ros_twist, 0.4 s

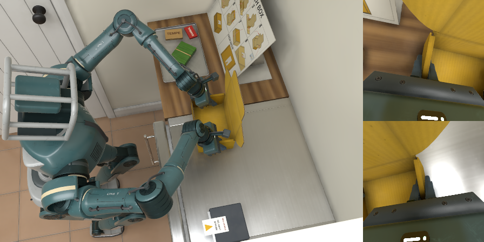R 580 -82 34, 53 -3 -85, -6 -100 0, 9. L 591 118 22, 52 -3 -85, -6 -100 0, 9. Base. Camera 373 -557 1262, 5 44 -89, 98 -18 -3

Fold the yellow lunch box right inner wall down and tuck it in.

right_twist: {linear: {x: -0.001, y: 0.001, z: -0.042}, angular: {x: 0.00, y: 0.00, z: 0.00}}
right_gripper: {position: 0.009}
left_twist: {linear: {x: 0.000, y: 0.000, z: 0.000}, angular: {x: 0.00, y: 0.00, z: 0.00}}
left_gripper: {position: 0.008}
cmd_vel: {linear: {x: 0.000, y: 0.000}, angular: {z: 0.000}}
